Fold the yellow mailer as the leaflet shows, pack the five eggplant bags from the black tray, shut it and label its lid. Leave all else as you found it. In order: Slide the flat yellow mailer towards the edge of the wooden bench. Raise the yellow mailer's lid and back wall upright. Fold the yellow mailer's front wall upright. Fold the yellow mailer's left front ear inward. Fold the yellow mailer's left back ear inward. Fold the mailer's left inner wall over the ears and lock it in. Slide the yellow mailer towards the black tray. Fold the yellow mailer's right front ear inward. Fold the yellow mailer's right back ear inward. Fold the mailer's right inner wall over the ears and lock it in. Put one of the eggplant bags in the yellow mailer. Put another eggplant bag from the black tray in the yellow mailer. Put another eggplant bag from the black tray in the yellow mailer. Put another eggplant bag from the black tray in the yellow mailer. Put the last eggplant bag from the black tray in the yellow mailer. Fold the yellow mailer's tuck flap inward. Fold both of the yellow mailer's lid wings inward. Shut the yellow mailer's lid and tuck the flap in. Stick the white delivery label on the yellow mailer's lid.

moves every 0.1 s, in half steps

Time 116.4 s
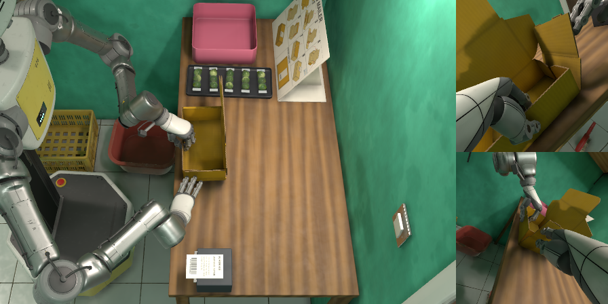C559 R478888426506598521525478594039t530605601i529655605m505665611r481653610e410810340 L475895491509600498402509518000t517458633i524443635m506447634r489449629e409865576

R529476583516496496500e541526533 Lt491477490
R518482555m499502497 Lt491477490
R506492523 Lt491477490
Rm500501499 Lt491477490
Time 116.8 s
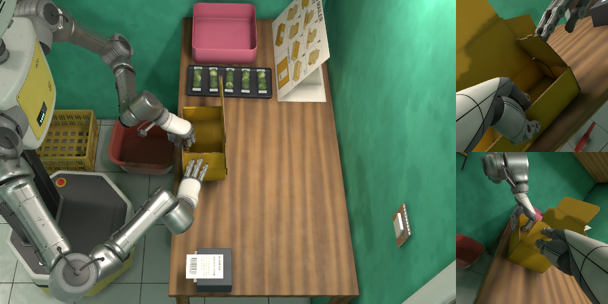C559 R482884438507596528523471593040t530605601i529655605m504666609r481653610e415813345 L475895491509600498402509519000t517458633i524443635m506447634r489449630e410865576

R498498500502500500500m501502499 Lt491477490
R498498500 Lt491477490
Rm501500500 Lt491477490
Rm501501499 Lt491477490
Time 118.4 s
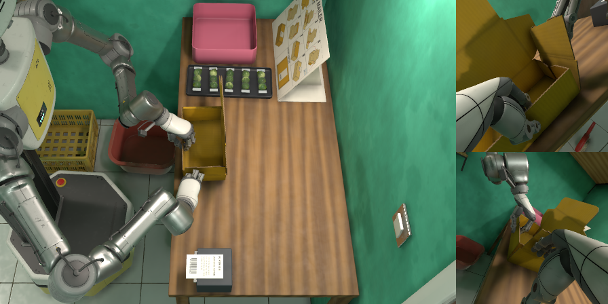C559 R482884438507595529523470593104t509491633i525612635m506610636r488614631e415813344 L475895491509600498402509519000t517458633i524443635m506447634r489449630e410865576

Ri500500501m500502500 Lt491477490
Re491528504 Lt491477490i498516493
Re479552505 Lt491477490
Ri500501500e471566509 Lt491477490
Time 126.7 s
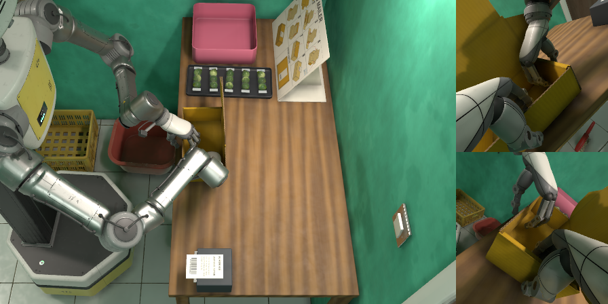C559 R497900465502600500495500600027t515528634i525572635m507572635r489572631e437832383 L475895491509600499402509519036t514476634i524424635m507423636r489423631e410865575

R497498497502500500500t503530490i498484495m499491497r500494500 L496450499
Rt504538485i497479493m499488496 L496434493
R499496496504500499500t504536485m499489495r500495498 L496432484500496498500
R499496496t504535485i498479492m500488495r500494498 L493450465500490492500e528502456
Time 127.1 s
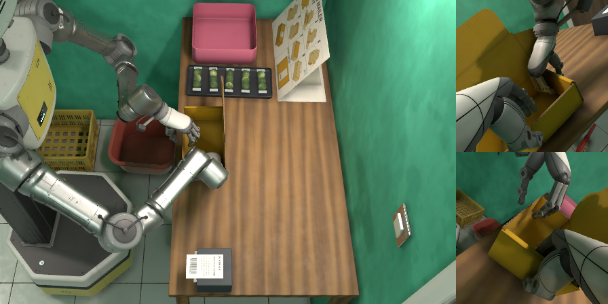C559 R497900464502600502495498600014t517537633i524568635m506568634r489567631e437833382 L475884489509600498402510518036t514476634i524424635m507423636r489423631e414864573

R499496494502500501500t502530487i498480493m500489496r500494498 L492472444500484485500e518514433
R497498495502500501500t500521491i498481493m500492498r500498500 L490490428499482482500e510520417
R497496495504500499500t500522490m500491497r500498500 L489496422499480480500e504522410
R497496497t500523489i497480492m500491497 L488496420499478480500e503518406
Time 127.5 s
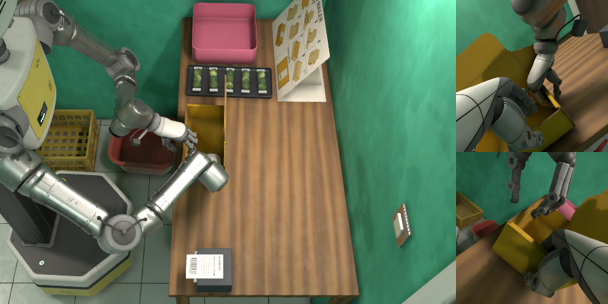C559 R497900464501600504495496600004t518544631i525564634m506563633r489563630e436833381 L474880476521598500402521506036t514476634i524424635m507423636r489423631e416867558

R499496496502500500500t500525489m499491497 L489496422497478480500e501514407
Rt500526488i497480492m499490496r500498500 L492496444498486486500
Rt500526488 L494498477
R499496502t500526487i498479491m500489495r500497499 L497498497500500498500
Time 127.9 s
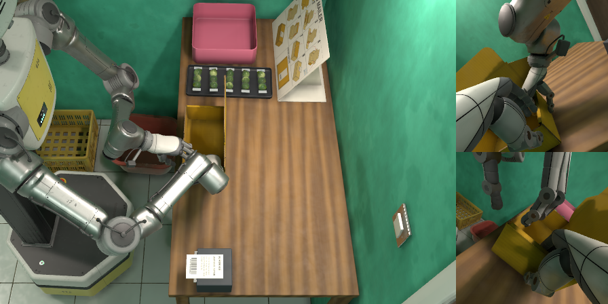C559 R497900463501600505495495600003t518543632i524563635m506563634r489563630e436833380 L474880465531595502405531495036t514476634i524424635m507423636r489423631e417869544

R499496502500500500500t500526487r500497499
Rt500526487i497480491
Rt499527488
Rt499527488
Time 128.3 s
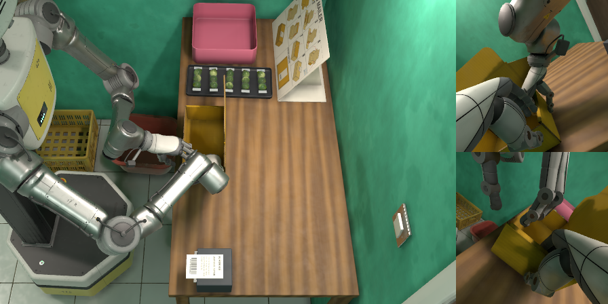C559 R497900463501600505495495600003t518543632i523563634m507562634r489562630e436833380 L474880465531595502405531495036t514476634i524424635m507423636r489423631e417869544

Rt499526487r500497499 L499500502
R497496503t499526487 L499500504
Rt498526487
R496498501t498526488
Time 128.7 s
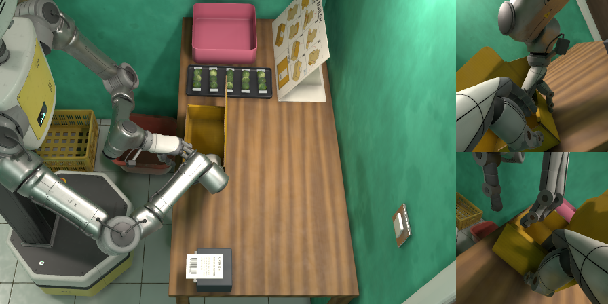C559 R497899463501600505495495600003t518543632i522563634m506562634r488561630e436833380 L474880465531595502405531495036t514476634i524424635m507423636r489423631e417869544

Rt497526488
Rt497526488
Rt496522490i500484494 L498504500
Rt495518493i501487495m499492496 L498522500
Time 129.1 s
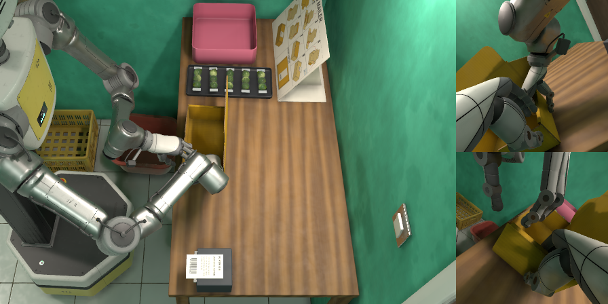C559 R497900463501600505495495600003t517543632i522563635m506562634r488561630e436833380 L474880465531595502405531495036t514476634i524424635m507423636r489423631e417869544

Rt493514495m500493497r500499500 L498536500
R498500500t493512496i500488496 L499532502
R498502500t493511495i499490496m500494497 L499522502
R498502500t494511496i499491497 L499526504i501499501
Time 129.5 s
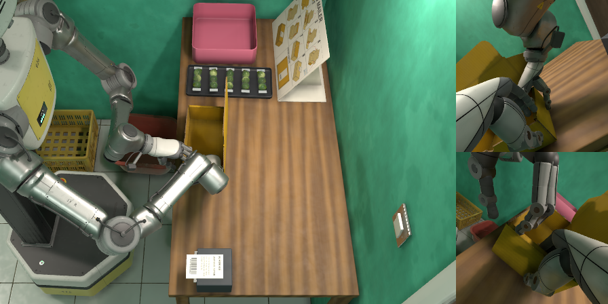C559 R497900463501600505495495600005t517541633i525563635m507561634r488561630e436833380 L474885465532595501405532496037t514476634i525423635m507423636r489423631e414870545

R498500500t494511496i499493498m499495498 L499528504
R498500500t494511496m500496498
Rt494511496m500495498 L501526504
R498500500t494511496 Li500503501
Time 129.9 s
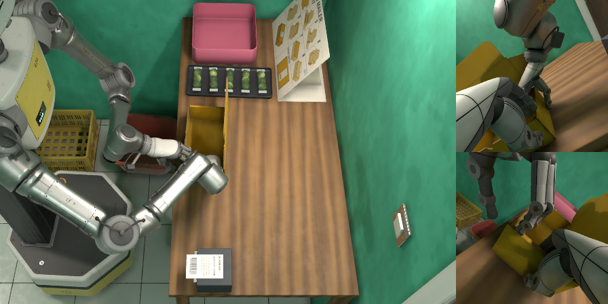C559 R497901463502600505495495600005t517541633i526563635m506561634r488561630e436834381 L473885465534594501406534495037t514476634i525421635m507423636r489423631e414871546

Rt494511496 Li500504501
Rt495511496
Rt495511496 Li500505500
Rt495511496
Rt495511496
Rt496507498i499495498m500496498 L503520503i500506500
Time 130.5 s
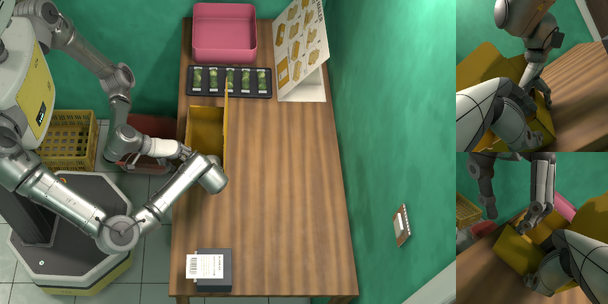C559 R497901463502600505495495600005t517541633i526563635m506561634r488561630e436834381 L473885465535594501406535495037t514475634i525421635m507423636r489423631e414871546

Rt499502500i500499500m500499500 L503508503e508496498
Rt500499500i500501500m500501500r500501500 L500492502e513492495
L500478502
Rt500499500i500501500m500501500r500502500 L499470513
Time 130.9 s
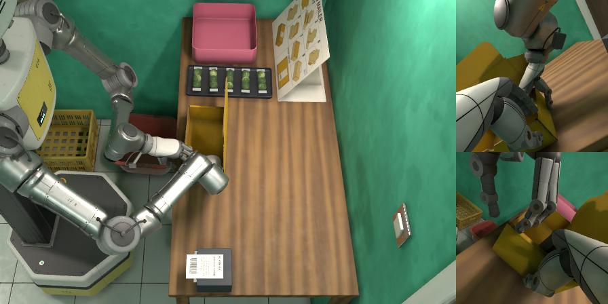C559 R497901463501600505495495600008t517539633i526564636m507562634r488561630e436834381 L474884465532595502405532496035t514475634i525426636m507423636r489423631e416870545

Rt500499500i500501500m500501500r500502500 L499476552i500498500
Rt499496500i500504500m500504500r500504500 L502488588500504500500i500497500e491492587
Rt499491500i500509499m500509500r500509501 L505498608i500497500e485488611
Rt498489501i499510500m500511501r500512501 L505498610500504500500i500498500e481482612
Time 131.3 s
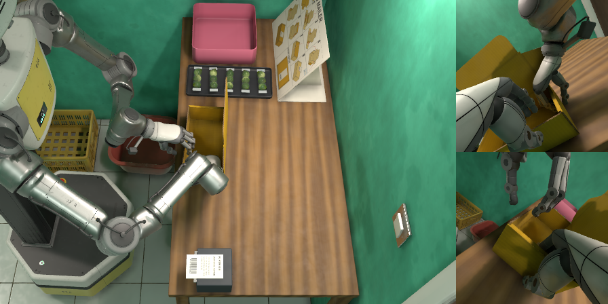C559 R497901463501600505495495600016t516536633i526568635m507567634r488566630e435834380 L474881480531595501405531497036t514475634i525424636m507423636r489423631e414868560

L505498608500504500500e475478612
L504498606500506500500e470470611
Rt500498500 L506498606e466464610
R496486501m500501500 L504498606500504500500e463456606
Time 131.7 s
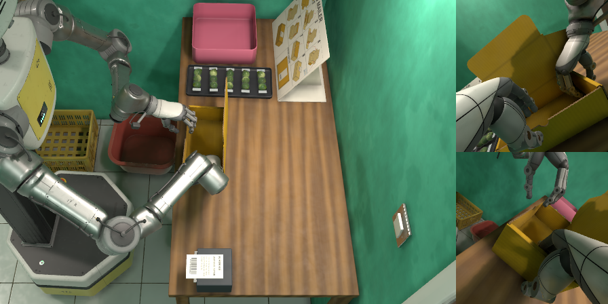C559 R497901463501600505495495600031t515527634i525575635m507574635r488575631e435834380 L475881499531595500405531500036t514475634i525423636m507423636r489423631e407863583

R490448501t500499500 L504498606500504500500e461450605
R484412502 L504498606500506500500e456442602
R482394501 L504498604e452436597
R482406501 L503498592502504500500
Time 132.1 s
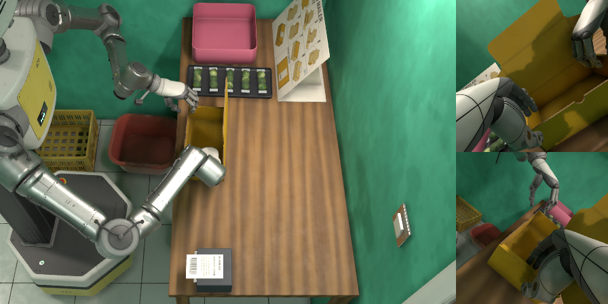C559 R495886463502600505495495600033t515526634i525575636m507575635r488575631e436827375 L476880524531595498405531504036t514475634i525423636m507423636r489423631e397851604

R490444501 L502500555
R496482499
hold
hold
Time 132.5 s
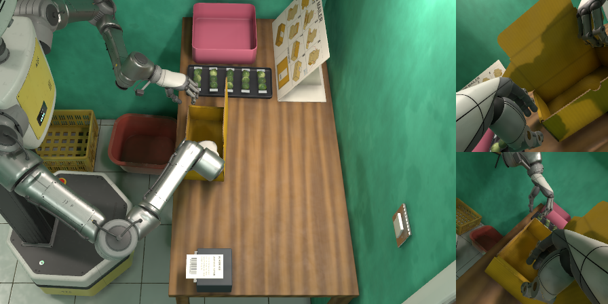C559 R494879463501600505495495600033t515526634i525575636m507575635r488575631e437824373 L476881531531595499405531505036t514475634i525423636m507423636r489423631e393846610

hold
hold
hold
L497498497
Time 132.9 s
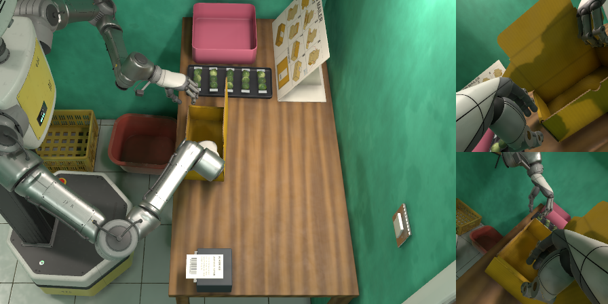C559 R494879463501600505495495600033t515526634i525575636m507575635r488575631e437824373 L476881531531595499405531505036t514475634i525423636m507423636r489423631e393847610

hold
hold
hold
L498514499t500502500i500498500m500498500r500498500
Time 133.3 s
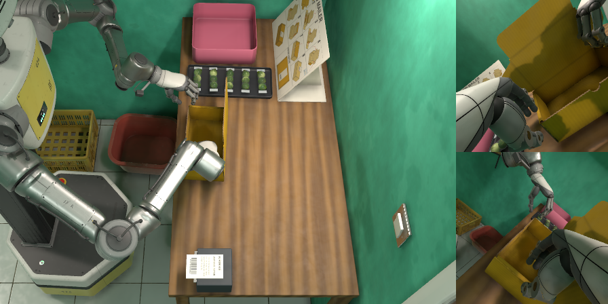C559 R494879463501600505495495600033t515526634i525575636m507575635r488575631e437824373 L476881530531595499405531505036t514476634i525423636m507423636r489423631e393847609

L497528497t500503500i500497500m500497500r500497500
L497530497
L498522499
L498520499
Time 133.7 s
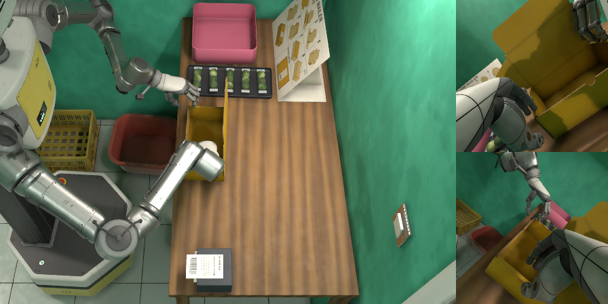C559 R493879463501600505495495600033t515526634i525575636m507575635r488575631e437824373 L476885530532595499405532505042t514478634i525420635m507420636r489420631e391849608

L498524500
L500524500
R500500498502502501500 L500518502
R494490485508512506500 L502496501e516490504
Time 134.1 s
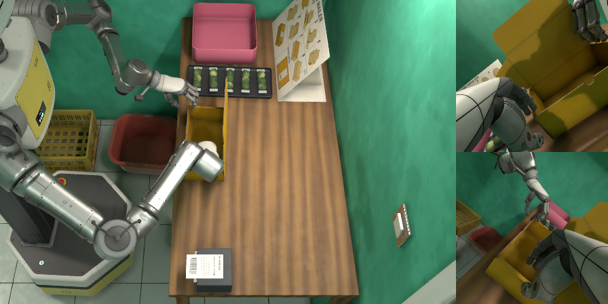C559 R493879463501600506496494600033t515526634i525575636m507575635r488575631e436824373 L476886530533594498406533505042t514478634i525419635m507420636r489420631e390850608

R487478472515522511500 L503472503i501502501e527478510
R480472464520528514500 L517452510501500510500
R476470463522528513500e456502447 L529444524502500516500
R474470461522528513500 L539458546503500520500
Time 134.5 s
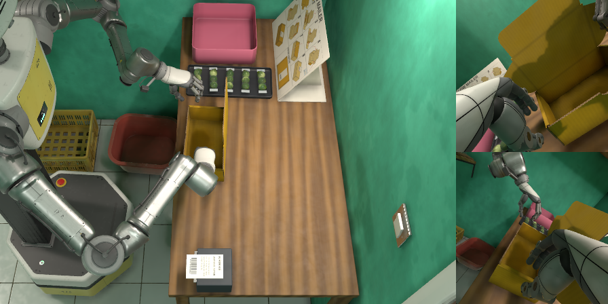C559 R490874457495598518514483598033t515526634i525575636m507575635r488575631e429825363 L479879532527596499404527505042t514478634i525421636m507420636r489420631e396843611

R476472463520528514500 L541478566501500520500i499500499
R477474465520528515500 L530498585500498516500
R479474466520528514500 L516512597501496510500
R477474465520528514500 L503522600501496506500i500499500e459446543
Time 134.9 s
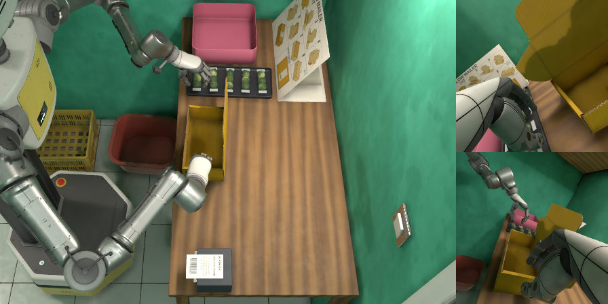C559 R485868450490593535538471588033t515526634i525575636m507575635r488575631e418826353 L485878551514599499401514504042t514478634i524421635m507420636r489420631e396830620

R476472463520530514500 L499524601501496506500
R476474463522530515500 L499526601501498506500
R479476466520526514500 L499526595501498504500
R486486479513516509500 L499516562500498502500
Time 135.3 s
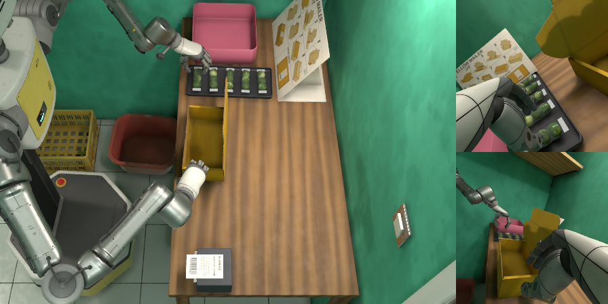C559 R482863444490587548555465575033t515526634i525575636m507575635r488575631e407825344 L485883569511599500401511502042t514478634i525420635m507420636r489420631e387819627

hold
hold
hold
hold
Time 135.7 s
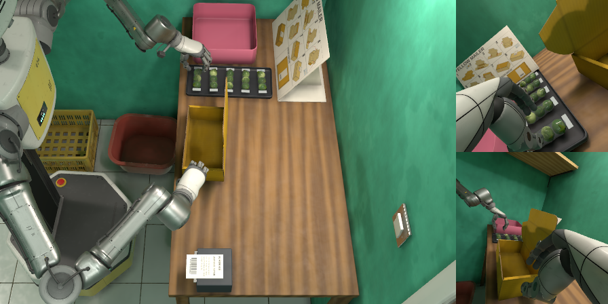C559 R481863443489586551558464573033t515526634i525575636m507575635r488575631e405825343 L485884572510599500401510502042t514478634i525420635m507420636r489420631e386818628

hold
Le499516494
Le484548486
Le473576476
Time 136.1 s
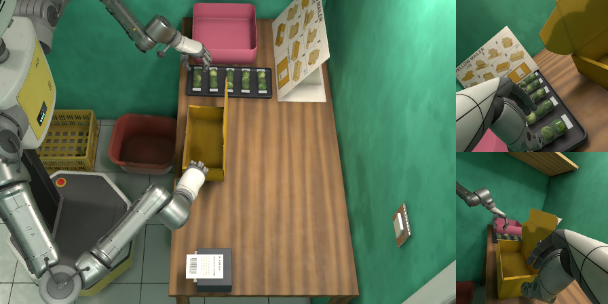C559 R481862443489586551558464573033t515526634i525575636m507575635r488575631e405825343 L485884572510599500401510502042t514478634i525420635m507420636r489420631e384822627

Le471590466
Le470594456
Le474598447
Le478598438
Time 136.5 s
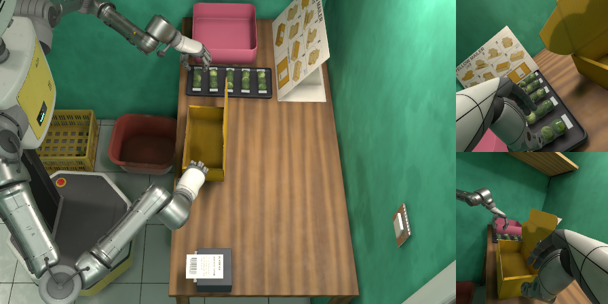C559 R481863443489586550558464573033t515526634i525575636m507575635r488575631e405825343 L485884572510599500401510502042t514478634i525420635m507420636r489420631e378840618

Le482598428
Le488594419
Le491590409
Le498582403
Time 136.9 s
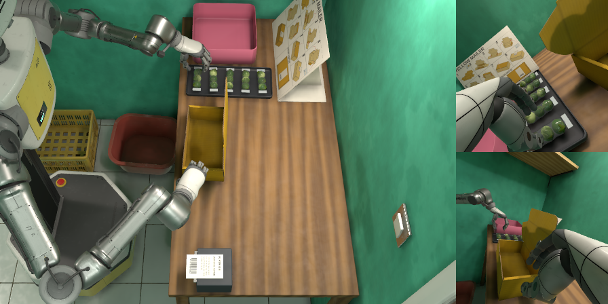C559 R481862443489586550558464573033t515526634i525575636m507575635r488575631e405825343 L485884572511599499401511502042t514478634i525420635m507420636r489420631e374859603

Le504556427
hold
hold
hold
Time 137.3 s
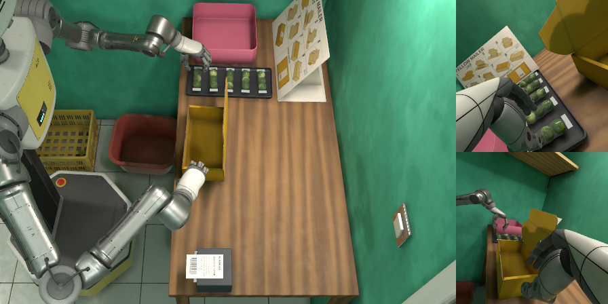C559 R481863443489586551558464573033t515526634i525575636m507575635r488575631e405825343 L485884572511599500401511502042t514478634i525420635m507420636r489420631e374866594

R500496500509512504500t499497500i500503500m500503500r500504500 L498534500
R502496500517524510500t499493500i500507500m500507500r500507500 L498568500500502500500
R501498498520528514500t498490500i500510500m500510500r500510500 L498578499
R502498500520526514500t498489500i500511500m500511500r500511500 L498562499
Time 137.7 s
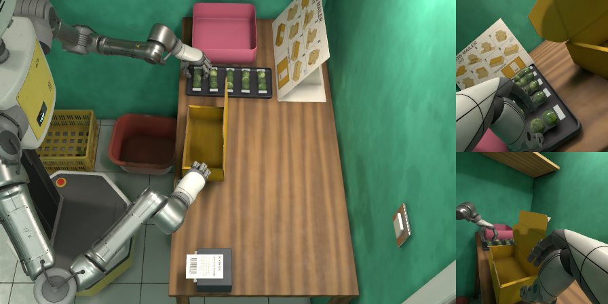C559 R482862443492579561571462560048t513519634i525583636m507583636r488584631e401827342 L485896572510599500401510503042t514478634i525420635m507420636r489420631e371869591

R500500500513518509500t498489500i500511500m500511500r500511500 L498538500
R499500502505508503500t498489500i500511500m500511500r500511500
Rt498489500i500510500m500510500r500510500
hold
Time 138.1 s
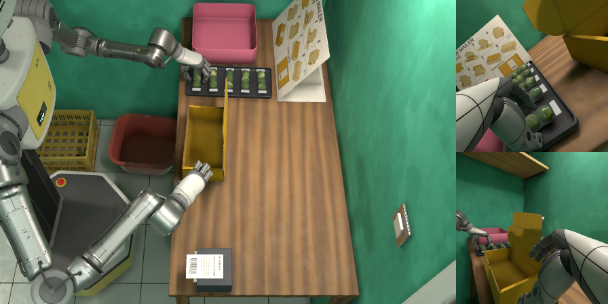C559 R482862443493576564575462554075t511506634i525597636m507597636r488597631e399829342 L485900572510599500401510503041t514478634i525420635m507420636r489420631e370870589

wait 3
L500498500
hold
hold
L498498500
hold
Lt500497500i500503500m500504499r500503500
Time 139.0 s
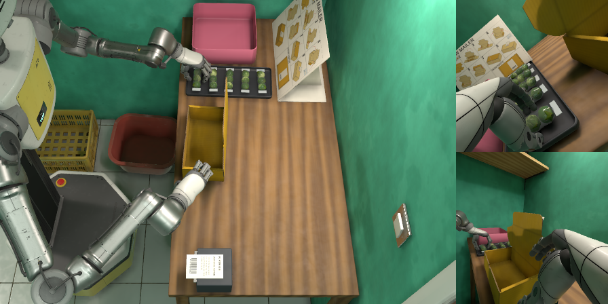C559 R482862443493576564575462554079t511503634i525598636m507598636r488599631e399829342 L485899572510599500401510503042t514478634i525420635m507420636r489420631e370870589

Lt501496500i500504500m500506499r500504500
Lt501496500i500504500m500505500r500504500
Lt501496500i500504500m500504500r500504500
Li500504500m500504500r500504500
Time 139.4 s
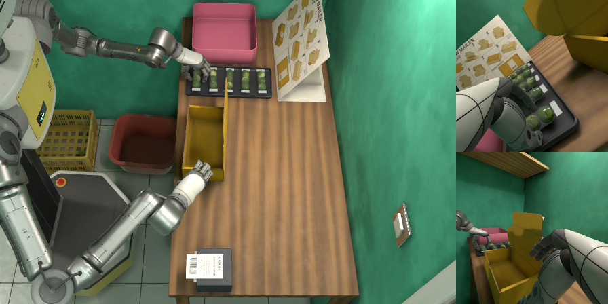C559 R482862443493576564575462554079t511503634i525598636m507598636r488599631e399829342 L485899572510599500401510503034t514475634i525424635m507425635r489424631e370870589

Lt500501500i500504500m499500500r500504500
Lt500499500i501500500m499500500r500505500
Lt500494499i500501500m500501500
Lt501488498i500503499m500503499r499500500
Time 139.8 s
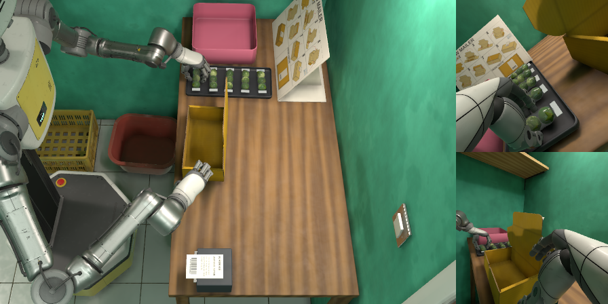C559 R482862443493576564575462554079t511503634i525598636m507598636r488599631e399829342 L485899572510599500401510503033t514475634i525427635m506426635r489428631e370870589

Lt501488498i499505499r500502500
R500498500505506503500 L498480500t501490498m500503499
R502498500512518507500 L498444499t500490498i499507499m500504499r500503499
R500498500518526512500 L499422494500506500500t500490498r500503499
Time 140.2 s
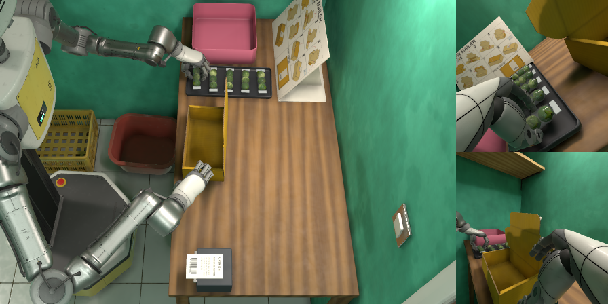C559 R483862443495574567579462548079t511503634i525598636m507598636r488599631e398830342 L485895572511599500401511503028t515472634i525427635m506428635r489429632e371869591

R498498500520528514500 L500424484500514502500t500490497m500504499r500503499
R500498502522528513500 L502436475502522501500t500489497r500502500
R503498503522528513500 L504446466502530501500t500489497
R502498501522530513500 L504456460502536501500t500490498
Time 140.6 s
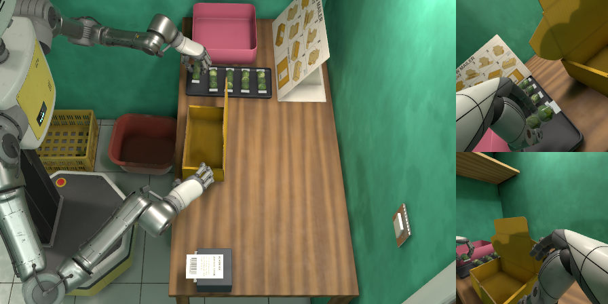C559 R484861444502563577590465526079t511503634i525598636m507598636r488599631e389842346 L485882568510600500402510517026t515471634i525428635m506429635r489430631e377863598

R500498502520530514500 L505464453500538502500t500490498i500506498r500502499
R500500502520530514500 L504474450501538504500t500490498
R500500502520528514500 L505482447501538504500t499490498
R500500502520528514500 L507488445500538502500t499490498i499505499r500501500
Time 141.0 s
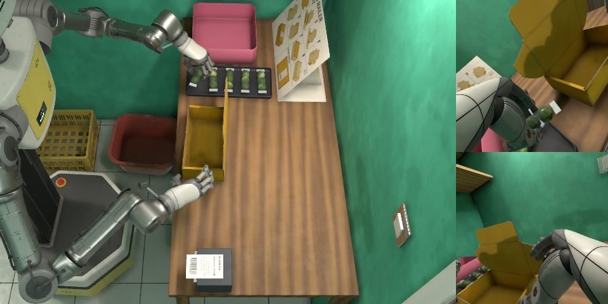C559 R485861444511554584596472505079t511503634i525598636m507598636r488599631e379860359 L487876559508600499409507540026t515471634i525429635m506429635r489430631e385857603

R500498502520530514500 L507490445500540502500t499490498
R501498504522530513500 L506494443502540501500t499490498e548484496
R501498504521530511500 L506496443500538502500t499490498
R501498504519528512500 L506498441500538502500t499490498r500502500
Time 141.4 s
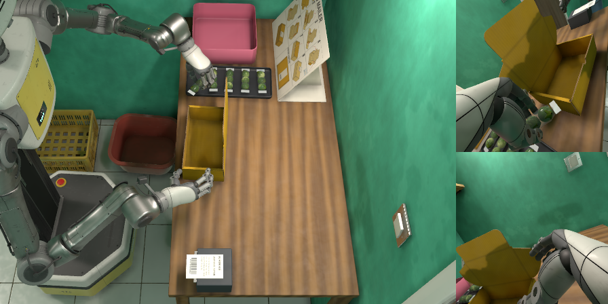C559 R486860445526542587596484479079t511503634i525598636m507598636r488599631e370873377 L489875546506600499425505566026t515471634i525429635m506429635r489430631e395853603

R499498504520528514500 L506500441502538501500t499490498
R500498506520528514500 L505500439502538501500t499490498
R501498506520528514500e484530599 L505500439500538502500t499490498r500502499
R501498506520528514500e488522583 L505502439500538502500t499490498
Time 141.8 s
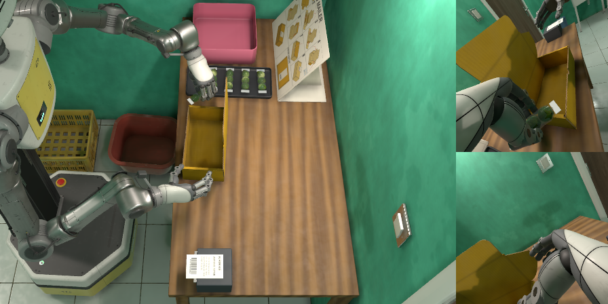C559 R487859445540533586591498459079t511503634i525598636m507598636r488599631e365881397 L490876534504600499446503584026t515471634i525429635m506429635r489430631e405850600

R501498504520528514500e492516572 L507502438500538502500t498490497
R501498504520530514500e493512570 L507502438503538503500t498490497
R501496504520530514500e496508567 L505500439503538503500t498490497
R500496506520528514500e498504565 L505500439502538501500t498490498
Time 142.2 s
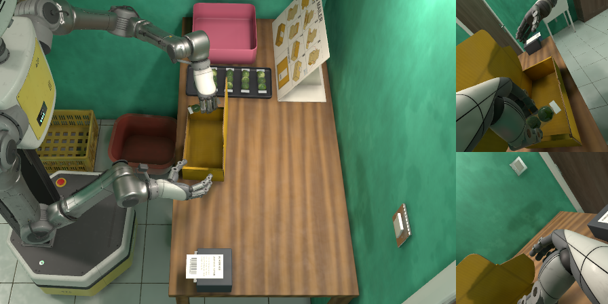C559 R488859446553527581581512443079t511503634i525598636m507598636r488599631e362884412 L492877523502600500467500595026t515471634i525429635m506429635r489430631e417847594

R500496506522528513500e501502562 L505500439500538502500t498490498
R499498504517522510500 L505502439500538502500t498490498
L505502439502538501500t498490498m500502500r500501500
R500498498 L504500450502530501500t498490497
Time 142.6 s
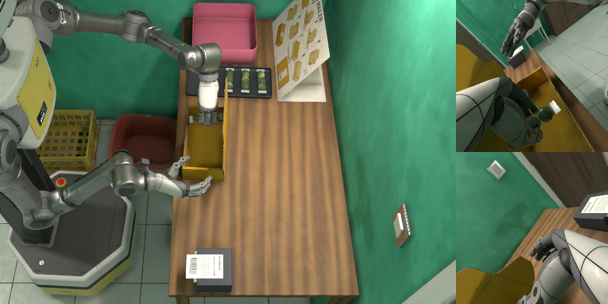C559 R489858447564522574569526432079t511503634i525598636m507598636r488599631e362884422 L494878509500600501498499600026t515471634i525429635m506429635r489430631e429844585

R500498498500500500500 L501498473t498490497
R498498499 L498498492500504500500t497490497
Re504500493 Lt497490497r500502499
Lt497490498
